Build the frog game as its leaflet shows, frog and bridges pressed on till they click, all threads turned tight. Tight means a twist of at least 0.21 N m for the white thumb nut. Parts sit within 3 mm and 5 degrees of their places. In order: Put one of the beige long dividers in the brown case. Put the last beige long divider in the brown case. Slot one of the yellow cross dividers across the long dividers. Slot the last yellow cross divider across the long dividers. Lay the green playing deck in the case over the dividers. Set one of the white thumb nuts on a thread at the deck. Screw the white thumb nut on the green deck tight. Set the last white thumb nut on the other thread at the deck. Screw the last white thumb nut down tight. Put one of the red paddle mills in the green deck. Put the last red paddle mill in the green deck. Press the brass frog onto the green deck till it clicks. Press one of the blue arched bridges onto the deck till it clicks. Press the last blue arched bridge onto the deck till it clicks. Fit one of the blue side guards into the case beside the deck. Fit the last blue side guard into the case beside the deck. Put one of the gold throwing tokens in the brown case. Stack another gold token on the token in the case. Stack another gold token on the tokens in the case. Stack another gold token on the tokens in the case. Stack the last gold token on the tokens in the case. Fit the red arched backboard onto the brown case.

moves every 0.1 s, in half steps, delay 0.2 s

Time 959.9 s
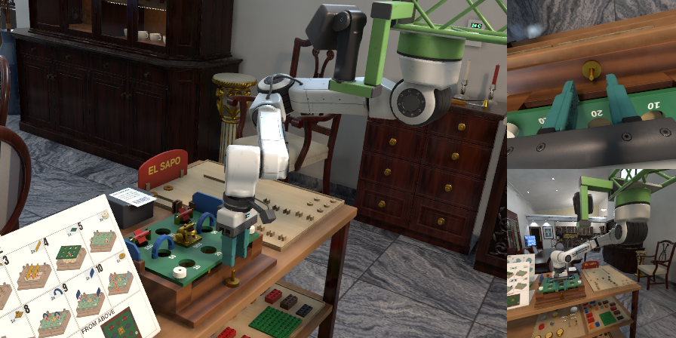C521 R500656528500600500447500415039e520579609

R500448500
R500472500
hold
hold
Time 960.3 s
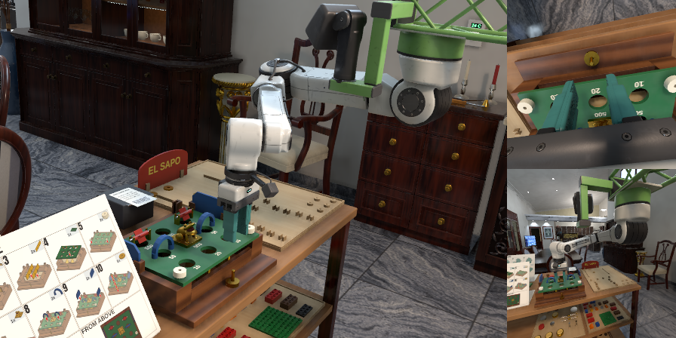C521 R500645528500600500447500415039e520572610

hold
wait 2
B504496500
B512489500
B519483500
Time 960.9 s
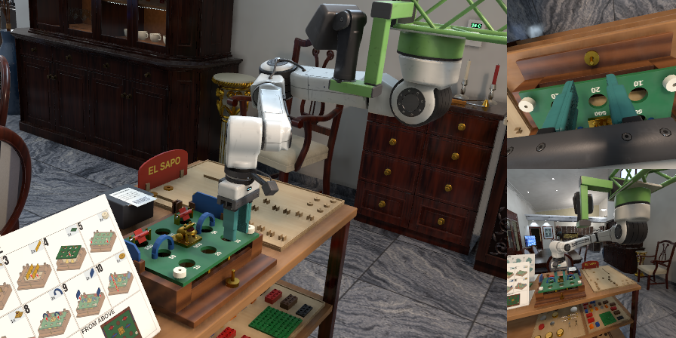C521 R500645528500600500447500415039e520572611

B524477500
B529473500
B532471500
B532471500
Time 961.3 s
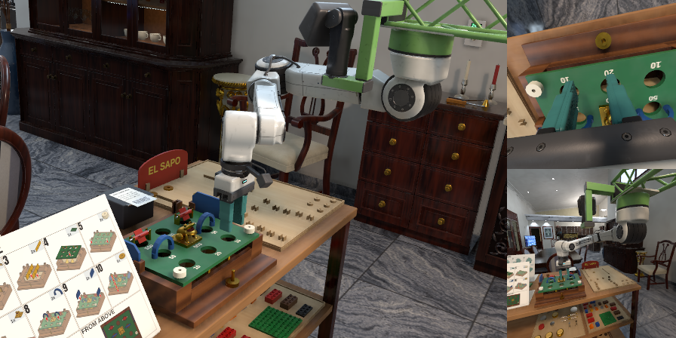C521 R496645543500600500447500415039e516572625

B529473500
B525476499
B520481499
B513489500
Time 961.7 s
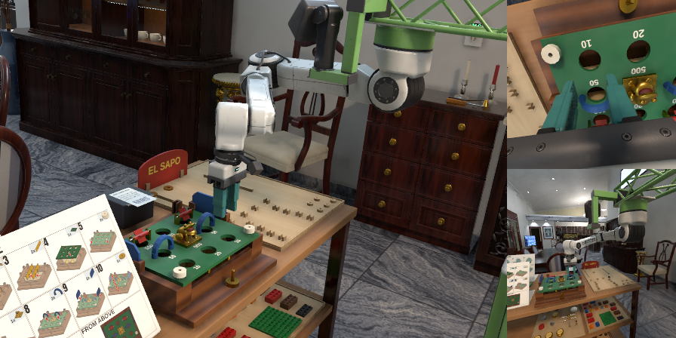C521 R491645560500600500447500415039e512572642

hold
hold
hold
hold
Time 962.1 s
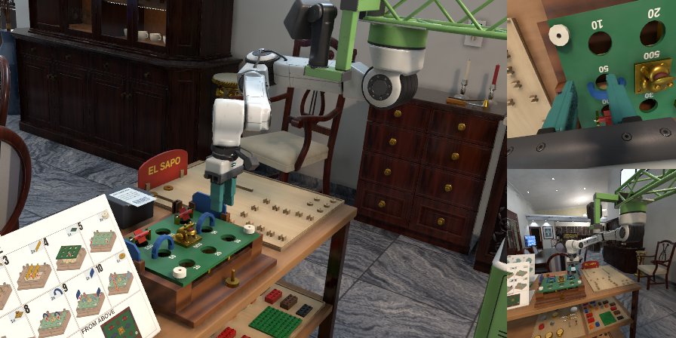C521 R490645564500600500447500415039e511572646

hold
R498476511500500500503
R494458527
R485460554
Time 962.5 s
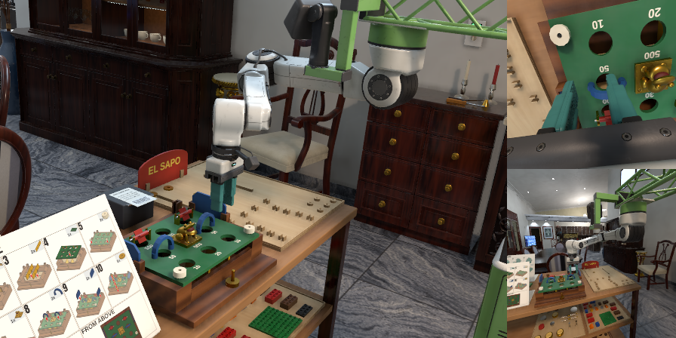C521 R490643565500600500447500415039e511571647

R478476579
R475494596e552486569
R475508601e554492563
R474518602e555500561
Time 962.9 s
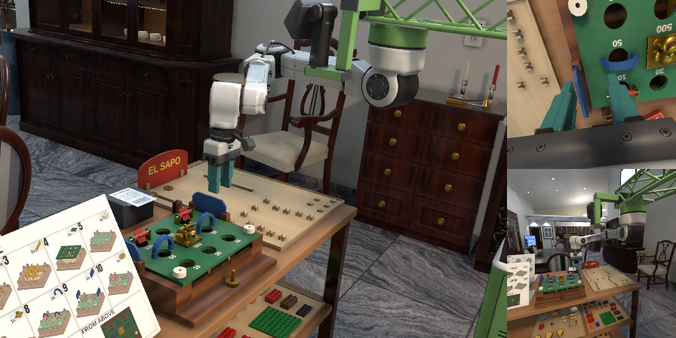C521 R486638580500600500447500415042e520567659

R473522600e552506553
R474526598e549510544
R474528598e545512538
R474530598e546510536
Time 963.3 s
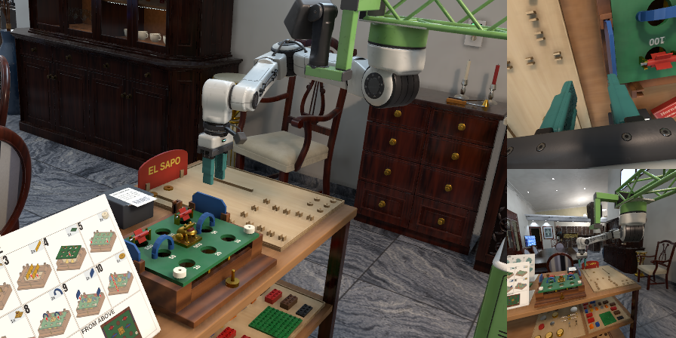C521 R481643602500600500447500415042e532568670

R474532598
R474534598
R475536596
R475538596e526514515
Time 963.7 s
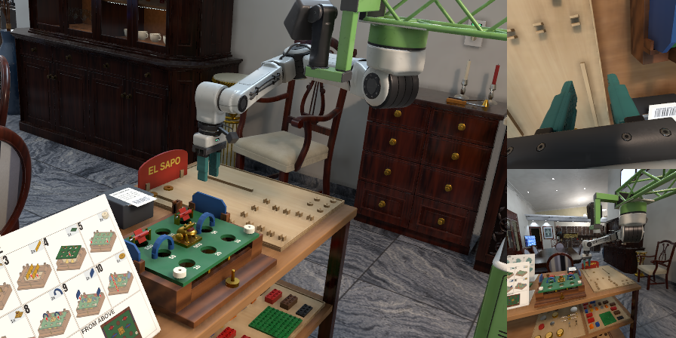C521 R476650624500600500447500415042e541571676

R474542593e517512510
R476548590
R477554584
R481558574
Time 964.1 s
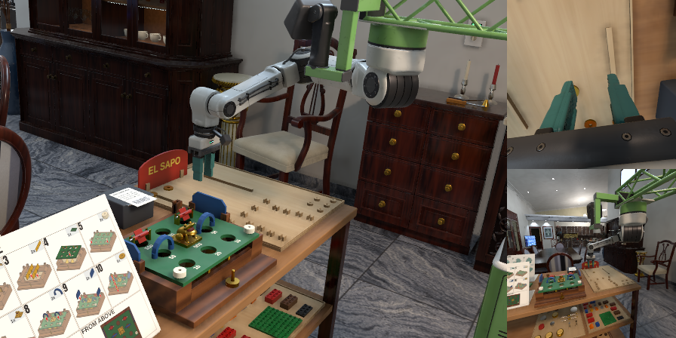C521 R471659644500600500447500415042e545575679

R484564560
R491556536e498532492
R496544516e493518492
R498524503e494510494
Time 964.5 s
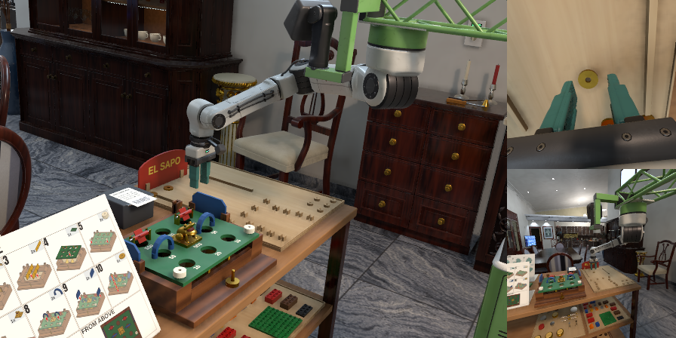C521 R468672657501600500447500415042e546583678

R500508500
hold
hold
hold
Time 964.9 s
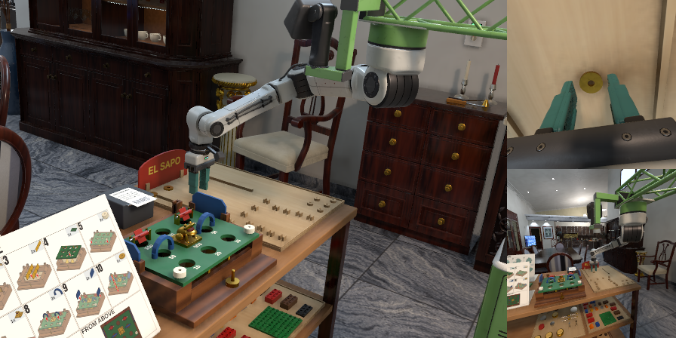C521 R468675658500600500447500415042e545584677

hold
R499498502
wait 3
R500508500
R502518501
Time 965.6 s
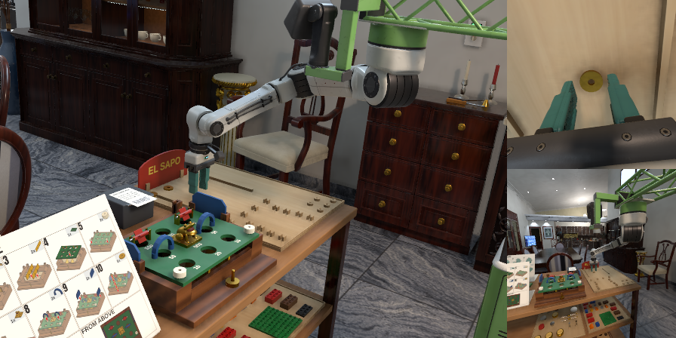C521 R467675658500600500447500415042e545584677

R502520501
R500514500
hold
R500502500
